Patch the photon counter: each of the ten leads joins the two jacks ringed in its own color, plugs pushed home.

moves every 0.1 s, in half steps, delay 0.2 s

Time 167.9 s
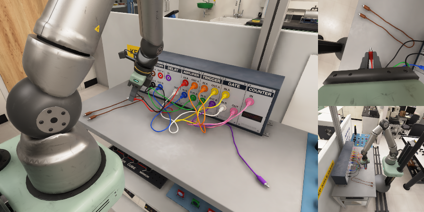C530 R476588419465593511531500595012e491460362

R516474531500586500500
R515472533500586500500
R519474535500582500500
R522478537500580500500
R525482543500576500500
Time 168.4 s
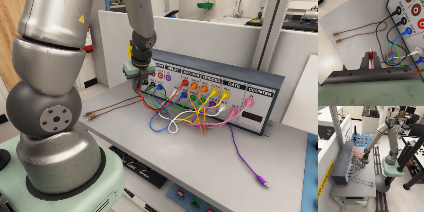C530 R481580428484593534591500542012e479453356

R530486548500572500500
R538490558500572500500e447512550
R550496572500572500500e449524570
R554504577500566500500e446536582
R545514569500552500500e456540578
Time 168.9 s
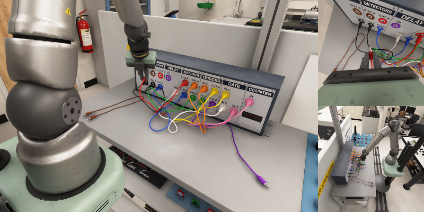C530 R490576442510593536596500472012e463453364

R534522548501536498500e474538563
R523530528501518498500e492530544
R512528514500506500500
R504516505
hold
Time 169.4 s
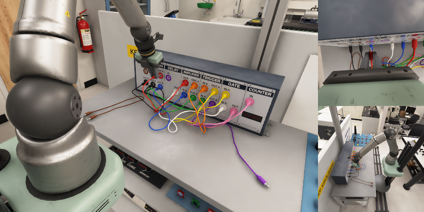C530 R500582456523593530580500441012e454462383

R500500500
hold
hold
hold
R506500506
R511498513
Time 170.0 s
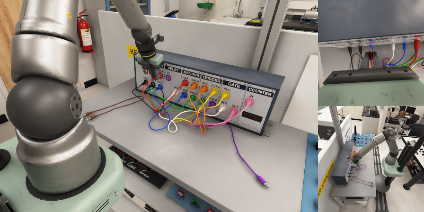C530 R500583456522593530580500441012e454464384

R511498516
R511500513
R511500513
R511500516503500499500
R514498520504502498500
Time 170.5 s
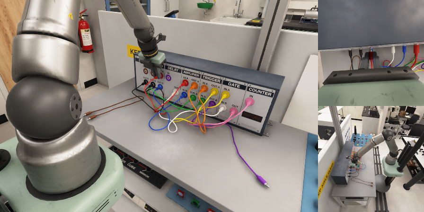C530 R502583459522593530580500441012e456465386

R515496521505500496500
hold
R509496512
R504498505503500499500
R497498498
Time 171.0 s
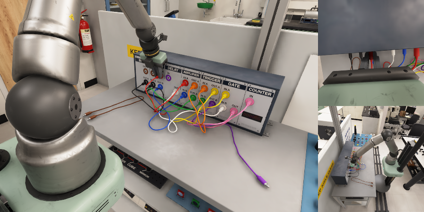C530 R504583461522593529580500440012e456466388

R496498495
R496498495500500500500
hold
hold
R496498495497500501513
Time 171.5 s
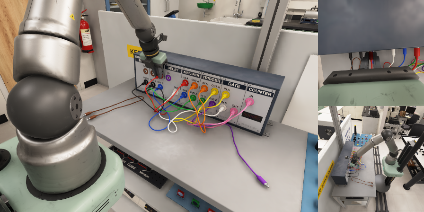C530 R504583461523593530580500440012e456466387

hold
R498498499500500500500
hold
R497490493
R489472487
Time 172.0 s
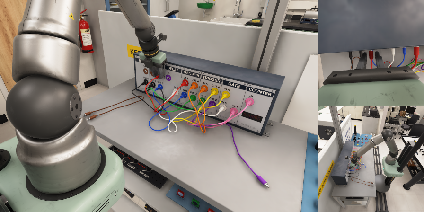C530 R503583460522593530580500440025e456466387

R492460470500506500500
R503458448500516500500
R524472428500530500500
R551500411500546500500
R566520402500556500500
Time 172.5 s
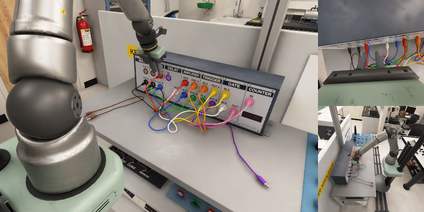C530 R503574451525593528575500433025e452460380

R571524398500560500500
R572522396500560500500
R573522397498558499500
R572524396497558501500
R571524398500560500500
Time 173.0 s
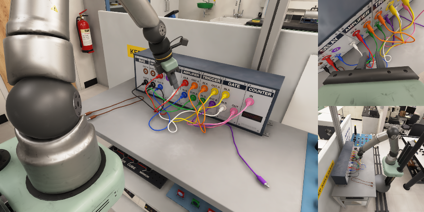C530 R521579424536593512530501404025e450459378

R572522396500560500500
R572522396498558499500
R571522398498558499500
R571522398500560500500
R571522398500560500500
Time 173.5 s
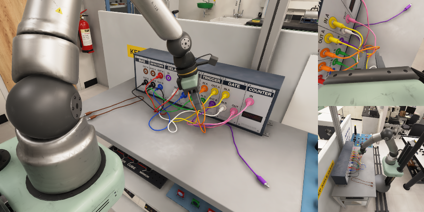C530 R541586395536593490473500404025e457465386

R572522396500558500500
R570524399500556500500
R567524400498554499500e581556520
R561526410498546499500e578556514
R553530422500536500500
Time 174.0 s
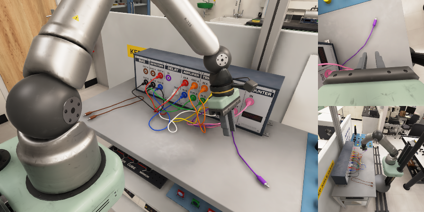C530 R561592366525593473426500433025e477476393

R549532429500528500500
R545536436500522500500
R537532445500518500500
R526524460501512498500
R516514477501506498500
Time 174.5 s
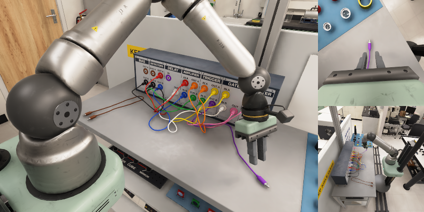C530 R575601346515593466409499459025e498489393

R508506491
R502502497
R500500500498500499500
hold
R501500503500500500500
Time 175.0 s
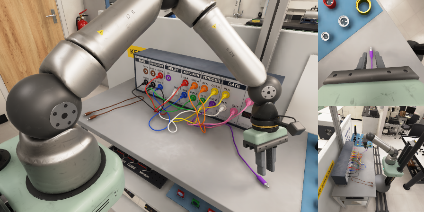C530 R578604341514593466407500463025e505493390

hold
hold
R500520500500500500494
R501540498
R503542499
R500532500
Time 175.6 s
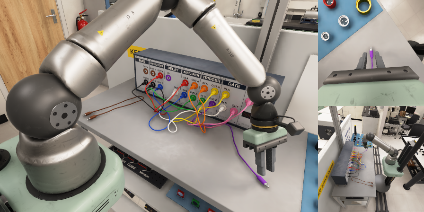C530 R578605341514593465407500463019e505494391

R499522502
R500514500
hold
R500502500500500500482
hold
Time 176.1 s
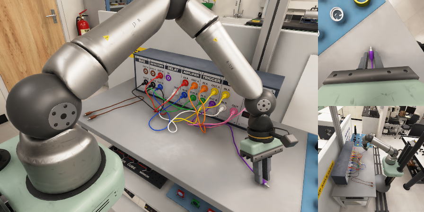C530 R578613341514593465407500463019e509499391

hold
hold
R500498500
R500480500500496500500
R496458502500490500500
R486438512500478500500
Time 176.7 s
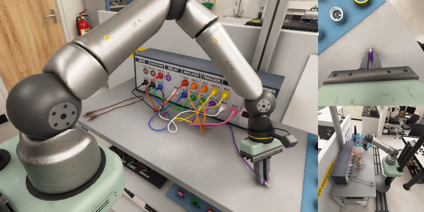C530 R578612341514593465408500462012e508498391

R474428529500468500500
R449440554500458500500
R426458577499448502500
R414468589499444502500
R413472590500444500500
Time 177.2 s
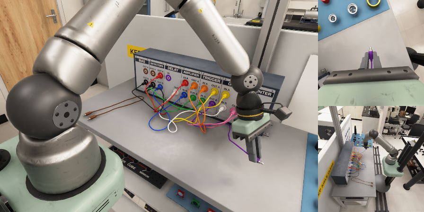C530 R570597350524593471422500437012e496482388

R413472590500444500500
R412472592500442500500
R413472590500442500500
R413472590499444502500
R413472590499444502500
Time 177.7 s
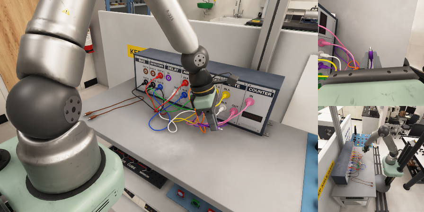C530 R545589376536592488467500405012e471465382

R413470590502444501500
R413470590502444501500
R414472593500442500500
R421476597500442500500
R433478600502444501500
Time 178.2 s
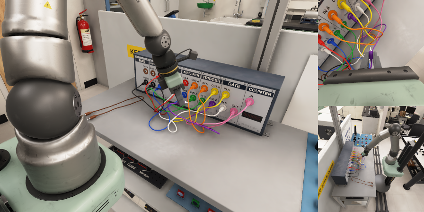C530 R521581401537593508522500402012e452455371

R453484602501450503500
R471490604499456502500
R487496607500460500500
R501502603502464501500
R508510591502470501500
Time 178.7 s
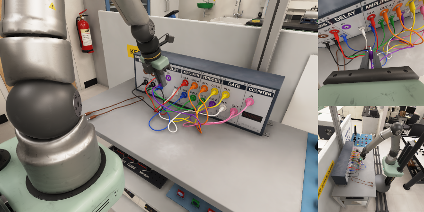C530 R507576429529593524565499424012e451454368

R510518573502478501500
R508526545502486501500
R509530524
R505520510
hold
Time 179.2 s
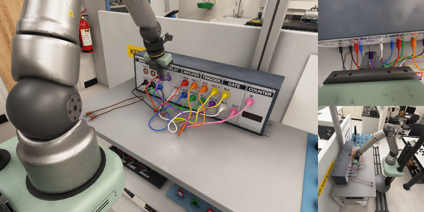C530 R509582449522593530580500440012e462461380

hold
hold
hold
R506502506500498500500
R513502513
R514500515501498498500
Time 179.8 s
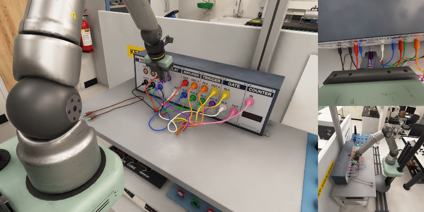C530 R509583450522593530580501440012e463462381

R510498515
R511498513501500498500
R513498517
R515500518504500498500
R515500518
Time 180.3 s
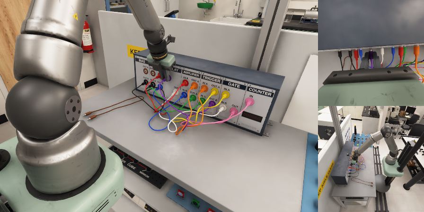C530 R512583453522593530581500441012e464463383

R512498514
hold
R506500506504500498500
R500500500501500498500
R499500497
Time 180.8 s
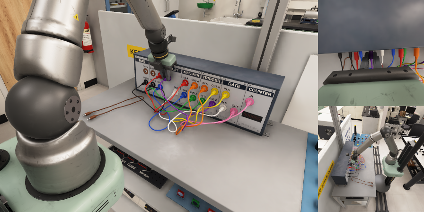C530 R512583454522593530581500441012e465464383

hold
hold
R499500497499502502512
hold
R500500500500500500500
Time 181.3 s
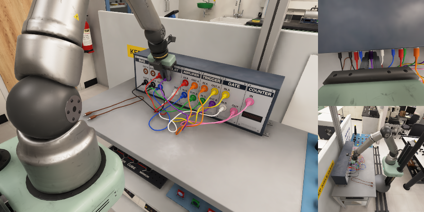C530 R512583454522593530581500441017e464464383

R500500500
R496490495
R491472488
R477460477500490500500
R460458469500474500500e493464442
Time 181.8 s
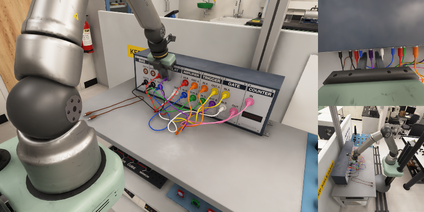C530 R512581453522593530581500441024e464463382

R447474468500452500500e515468439
R435502473500432500500
R433520476500420500500
R428522476500416500500
R428522476500416500500
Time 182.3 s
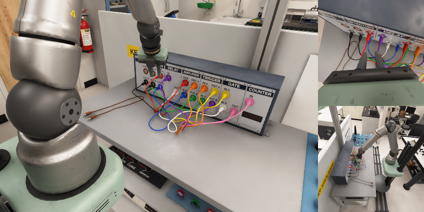C530 R498576445508593537598500480024e467455368

R428524476499416502500
R428524476499416502500
R428522476499416502500
R428522476500416500500
R430524477500416500500
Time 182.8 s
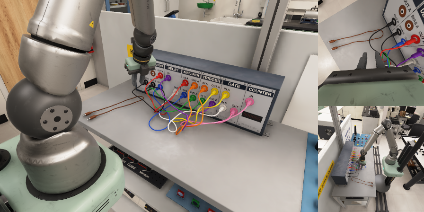C530 R478582438479593531582500557024e484457362

R429524474499416502500
R429522474499416502500
R430522477500416500500e507528544
R428522476500418500500e496528549
R428526473500420500500e493532554
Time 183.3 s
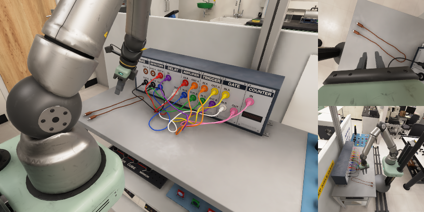C530 R459588431463593506515500599024e493465368

R428532473500422500500e486536559
R428540476500430500500e479538562
R434546477500442500500e473538561
R447542480500458500500
R462532486500474500500
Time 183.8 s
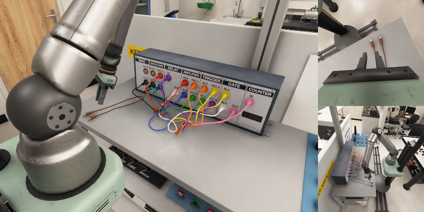C530 R439597424469593480445500584024e490474384

R478518494500488500500
R490508497500496500500
hold
hold
hold
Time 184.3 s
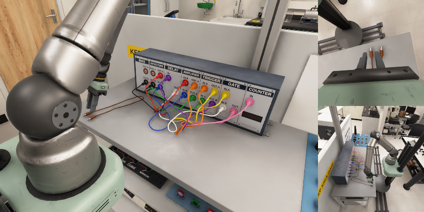C530 R431604421473593474431500572024e485480392

hold
R500520500500500500495
R503540499
R503542499
R500532500
R500522500
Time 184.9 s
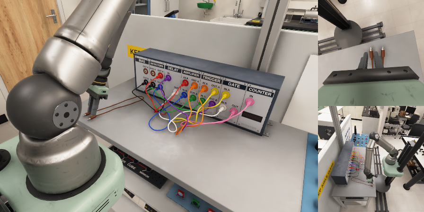C530 R432609421473593474431500573019e485482395

R501514503
R500506500
R498502499500500500481
hold
R500500500
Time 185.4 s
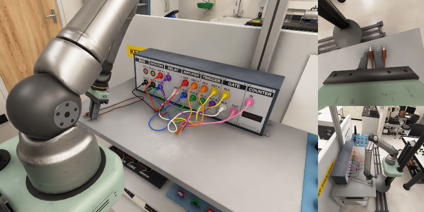C530 R432614421473593474431500573019e485486398

hold
R500496500
R500480500500506500500
R502460501500516500500
R510438503500532500500
R520426510500550500500
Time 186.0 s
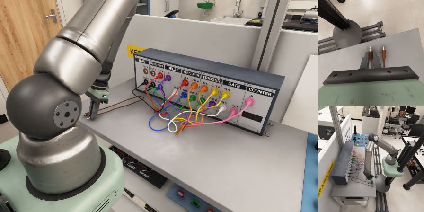C530 R432612421473593475433500574012e485485397

R532436517499568502500
R544456524499580502500
R549468527500584500500
R552470526500584500500
R551470528500584500500
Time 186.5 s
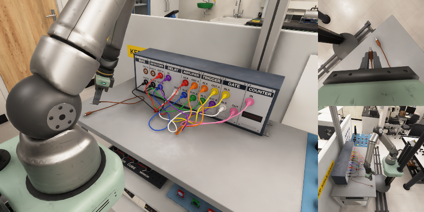C530 R439596425463593492480500598012e489471381

R551470528500586500500
R550468525500586500500
R552468526500584500500
R552470526501584498500
R551470528501584498500
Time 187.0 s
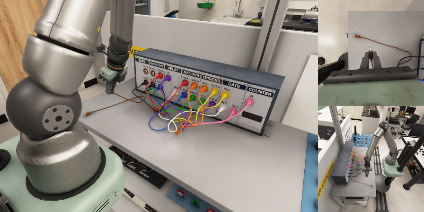C530 R453587432469593522558500581012e484460367

R551470528500584500500
R553474532500582500500
R557478541500580500500e429496518
R564480552500580500500e439506531
R572490562498576499500e446520552
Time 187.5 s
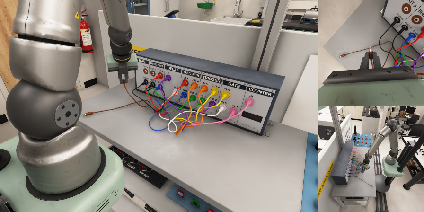C530 R467579440494593537599500514012e465453364

R573498569498568499500
R565508567501554498500
R553518555501540498500
R535528535500524500500
R520532521500510500500
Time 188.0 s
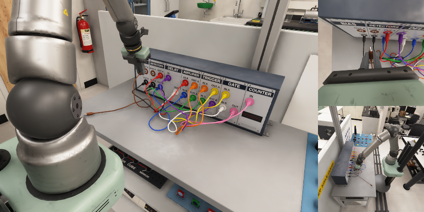C530 R487577459520593532585500447012e451461381

R510524511
hold
R500502500500500500500
hold
hold
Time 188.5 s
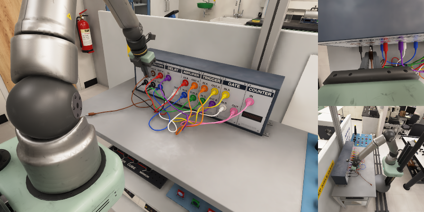C530 R491583463522593530580500441012e451465386

R505500508
R509500512
R511500516
R511500513
R511500513501500498500
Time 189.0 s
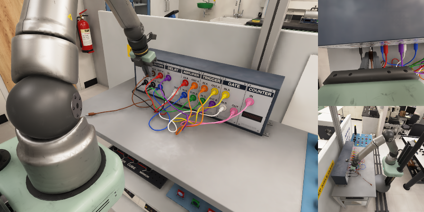C530 R492583465522593530580500441012e452466387

R512498514504500498500
R514498520
R515498521
R514498520
hold
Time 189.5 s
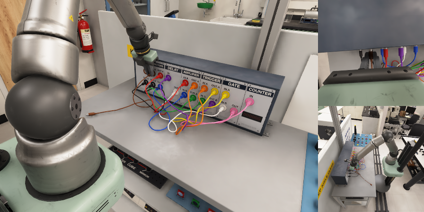C530 R494583467522593530580500441012e453467389

R503500507504500498500
R498500499503500499500
R498500496
hold
hold
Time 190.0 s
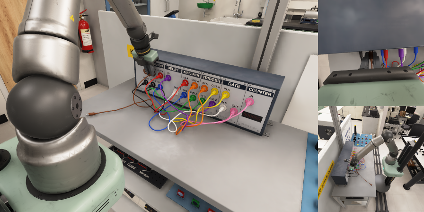C530 R494583467522593530580500440012e453467389

R498500496497500501513
hold
R498500499500500500500
R500500500
R496490495
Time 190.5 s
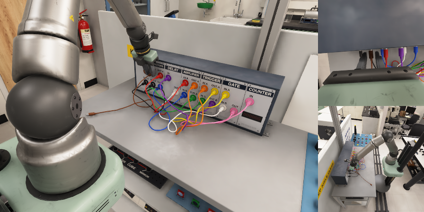C530 R494583467522593530580500440025e453467389

R491474488
R481462477500492500500
R466458468500478500500
R453472462500460500500
R443502463500438500500
